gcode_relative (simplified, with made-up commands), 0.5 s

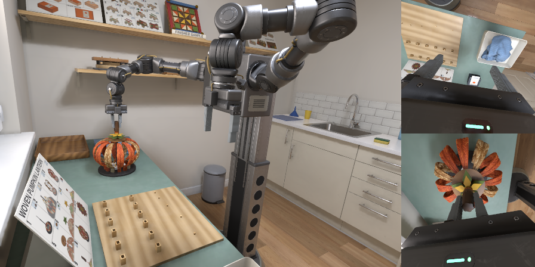R 555 -406 274, 0 1 -100, -100 -5 0, 26. L 432 430 443, 0 0 -100, 0 100 0, 110. Base. Camera 795 934 598, -50 -83 -25, -86 50 7

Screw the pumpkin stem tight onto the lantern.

T1 G91 G1 X0.0 Y0.0 Z-0.3 A0.2 B0.4 C-59.8 S0.0
